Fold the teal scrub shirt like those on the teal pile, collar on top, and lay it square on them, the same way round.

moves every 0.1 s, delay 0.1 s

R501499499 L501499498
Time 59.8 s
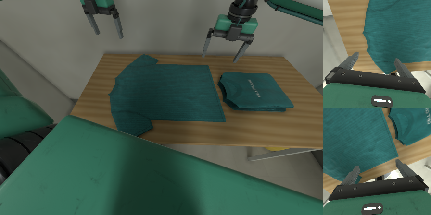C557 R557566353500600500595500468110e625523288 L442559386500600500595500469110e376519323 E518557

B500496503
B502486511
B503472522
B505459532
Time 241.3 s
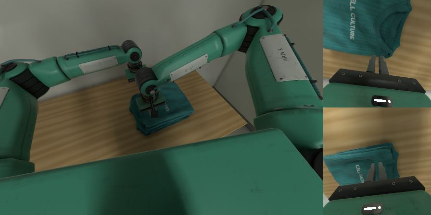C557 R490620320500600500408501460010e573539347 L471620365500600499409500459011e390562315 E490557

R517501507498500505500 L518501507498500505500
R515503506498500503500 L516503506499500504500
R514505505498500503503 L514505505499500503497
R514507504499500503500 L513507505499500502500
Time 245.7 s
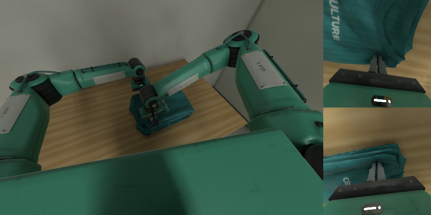C557 R488642321500600500409500460004e572555349 L469642368499600500408499460004e394573316 E490557

R500500499 L500500499
R500501499 L500501499
R499501498
R498501497 L499500497
R498500497 L497500496
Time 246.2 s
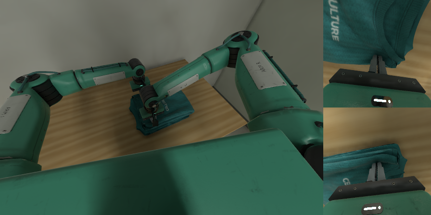C557 R488642321500600500409500460004e571555349 L469643368499600500408499460004e394573316 E490557

R498500497 L496500496
R497500496 L496500496
R497501496 L497500496
R498501497 L496500496
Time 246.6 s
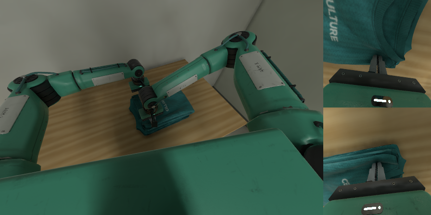C557 R487643320500600500409500460004e570556349 L468643366499600500408500460004e392573315 E490557

R498501497 L496500496
R497500496 L497500496
R497500496 L497500496
R497501496 L497500496
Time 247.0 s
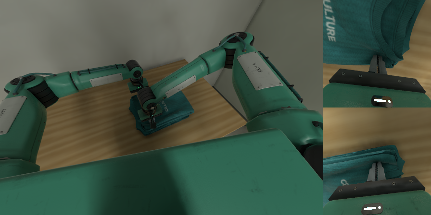C557 R486643319500600500409500460004e568556349 L466643365499600500408500460004e390573314 E490557

R498500496 L497501496
R498500496 L496501497
R497500497 L496500497
R498500497 L497499497
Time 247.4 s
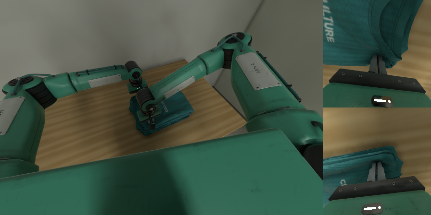C557 R485643318500600500409500460004e567557349 L465644364499600500408500460004e389574313 E490557

hold
hold
R500500499
hold
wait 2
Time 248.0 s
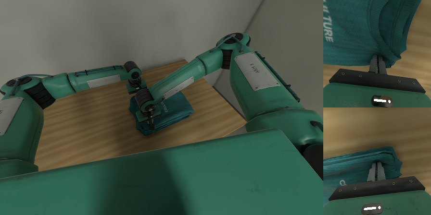C557 R484644317500600500409500460004e566557349 L464644364499600500408500460004e388573313 E490557

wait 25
L500500498499500501500
L499499499499500502500
L498499499499499503500
L498499499498499504500
hold
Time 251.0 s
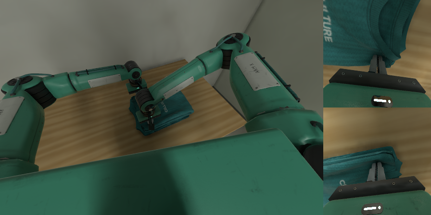C557 R484644317500600500409500460004e566557349 L464644364497600499409497460004e389573313 E490557

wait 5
L501500499
hold
hold
hold
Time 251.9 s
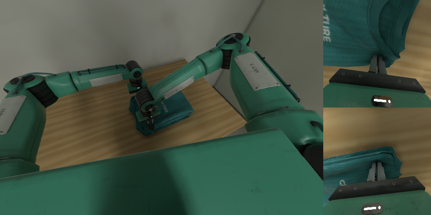C557 R484644317500600500409500460004e566557349 L464644364495600497409494459004e390573314 E490557

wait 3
L500500499
L500501499
L500502499
hold
L500501498500500500507
L499500498
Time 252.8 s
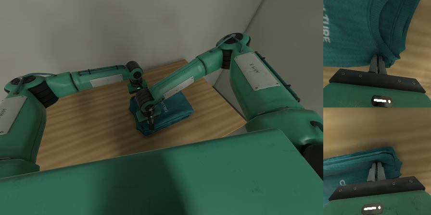C557 R484644317500600500409500460004e566557349 L464644364495600497409494459004e390573314 E490557

L497500498500500500506
L497500498
L497500497500500500507
L496500497
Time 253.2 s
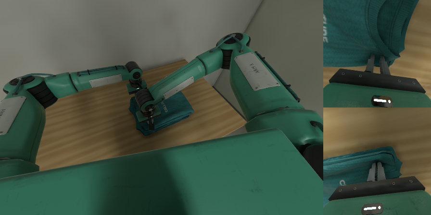C557 R484644317500600500409500460004e566557349 L463645363495600497409494459017e390573314 E490557

L496500498500500500506
L496500498
L497499497500500500507
L497498497
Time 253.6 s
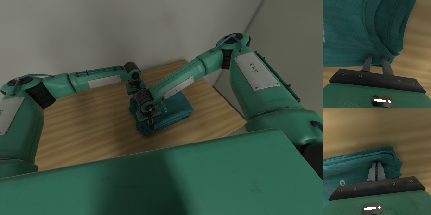C557 R484644317500600500409500460004e566557349 L461645363495600497409494459030e388573313 E490557

L497499497501500500506
L497500498
L497499497500500501507
L496499498
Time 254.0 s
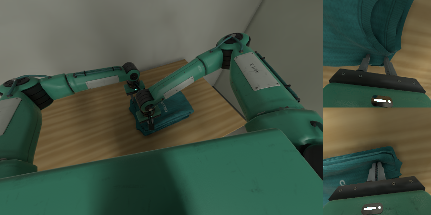C557 R484644317500600500409500460004e566557349 L460645362495600498409495459043e387573312 E490557

L496500498500500500506
L496500497
L497498497500500500507
L497498497
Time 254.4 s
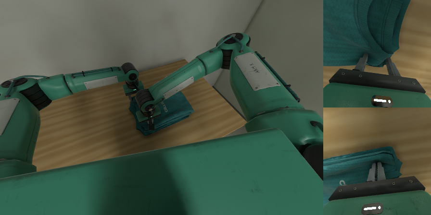C557 R484644317500600500409500460004e566557349 L458645361495600498409494459056e385573311 E490557

L497499498
L498500498
hold
hold
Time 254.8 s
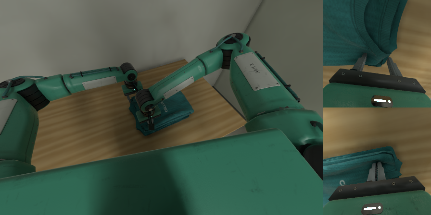C557 R484644317500600500409500460004e566557349 L457644361495600498409494459063e384573310 E490557

L500500499
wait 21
R500498499 L500498499
R500489499 L501491499
R500479499 L501482499
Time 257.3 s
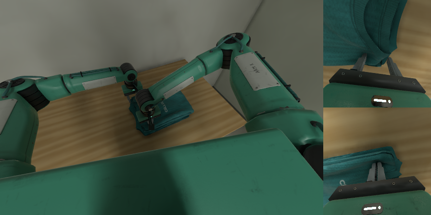C557 R484643317500600500409500460004e566557349 L457644361495600498409494459063e384573310 E490557

R501472499 L501476499500500499500
R501470499500500499510 L501474499501501499500
R502469499 L501472499501501499500
R504468500500500500517 L500472498500500499508
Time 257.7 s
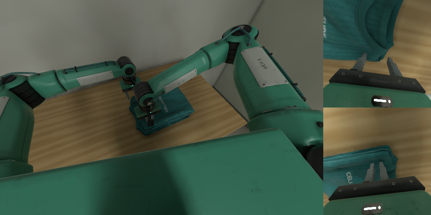C557 R484632317500600500409500460014e568551349 L457635360496600498408496460063e383569310 E490557

R511468502e518480497 L498472497500500499500
R519467505500500500518e526478495 L495471494501500499512
R527466508e534478492 L489470489
R534467510500500500520 L483469485500500499510
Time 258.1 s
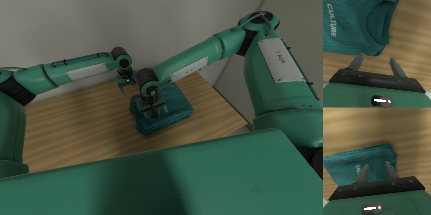C557 R490618319500600500408500460050e574542347 L455623359498600499408498460080e380564309 E490557

R539469511 L478470481500500499500e478484483
R542473511500500499513 L476472478500500499510
R541477512 L475475477500500499500
R540482512500500500506 L474479477500500499500
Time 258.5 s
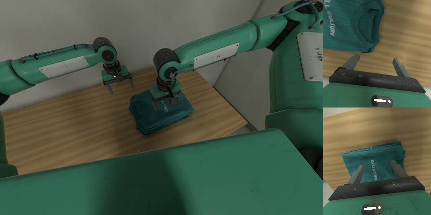C557 R506606324500600500409500460083e594535342 L446611351499600500408499460100e370557301 E490557

R540485511 L475482477
R540486510500500499505e543497476 L476484477500500500504
R540487510500500499500 L476485477
R540488510500500499505 L476487477
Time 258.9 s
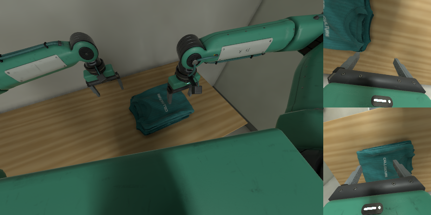C557 R523599329500600500409500460094e614534332 L436603342500600500408500460104e360555291 E490557

R539490510 L476488477
R539491510500500500504 L477489477500500500504
R538493509 L477491477
R536494509500500500504e528506472 L478493478e486495473
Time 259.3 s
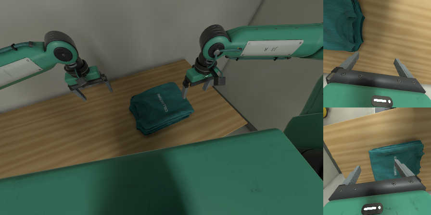C557 R540596334500600500409500460103e630537320 L426599333500600500408501460108e352553279 E490557

R534495508 L479494479
R532496508500500499503 L481495480
R529498506 L483497482
R525499506 L485498485
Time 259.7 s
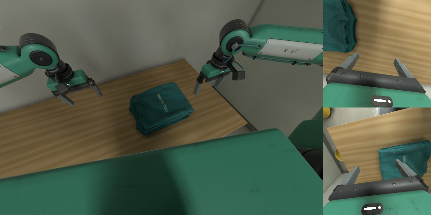C557 R554594338500600500409500459110e641540308 L417597324500600500408500460108e346552267 E490557

R515500503 L491499490
hold
R500499499
hold
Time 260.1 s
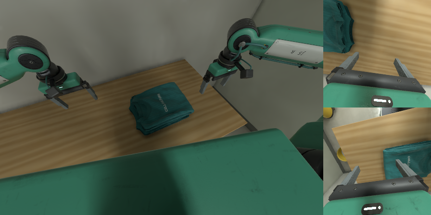C557 R559594339500600500409500459110e645542303 L414597321500600500408500460108e344553261 E490557

R500499499
hold
hold
hold
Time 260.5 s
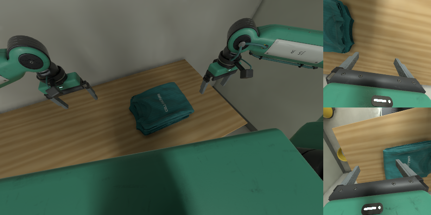C557 R559594339501600500409500459110e645542303 L414597321500600500408500460108e344553261 E490557

hold
hold
hold
hold
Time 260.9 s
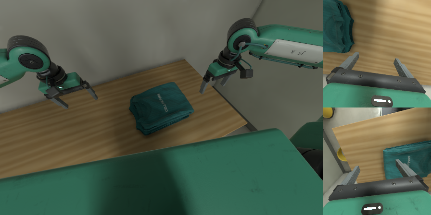C557 R559594339501600500409500460110e645542303 L414597321500600500408500460108e344553261 E490557

hold
hold
hold
hold
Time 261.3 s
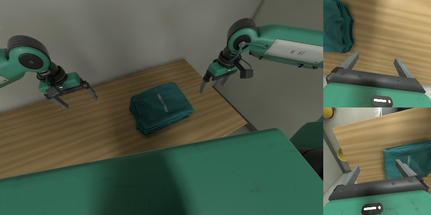C557 R559594339501600500409500460110e645542303 L414597321500600500408500460108e344553261 E490557

done
